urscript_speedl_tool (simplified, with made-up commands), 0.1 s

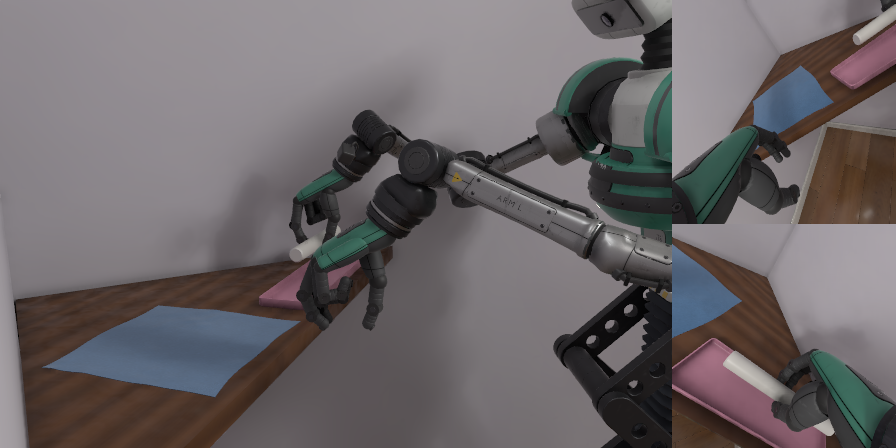R -40 280 1164, 0 100 0, -95 0 31, 18, tips 15 30 124, 24 63 125, 6 63 125, -10 40 58, -21 40 52. L 8 289 799, 1 100 1, 97 -1 -23, 40, tips 15 -19 124, 24 -74 125, 6 -75 125, -10 -40 66, -21 -39 60. Base. Camera 1234, 0 21 98, 100 2 0

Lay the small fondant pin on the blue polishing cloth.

right: speedl(in_tool([0.000, 0.000, 0.000, 0.00, 0.00, 0.00]), a=5)
right: rq_move(248)
right: set_thumb([0.000, 0.000, 0.000])
right: set_index([0.000, 0.000, 0.000])
right: set_middle([0.000, 0.000, 0.000])
right: set_ring([0.000, 0.000, 0.000])
right: set_little([0.000, 0.000, 0.000])
left: speedl(in_tool([0.000, 0.000, 0.000, 0.00, 0.00, 0.00]), a=5)
left: rq_move(147)
left: set_thumb([0.000, 0.000, 0.000])
left: set_index([0.000, 0.000, 0.000])
left: set_middle([0.000, 0.000, 0.000])
left: set_ring([0.000, 0.000, 0.000])
left: set_little([0.000, 0.000, 0.000])
set_base([0.020, 0.030, -0.02])
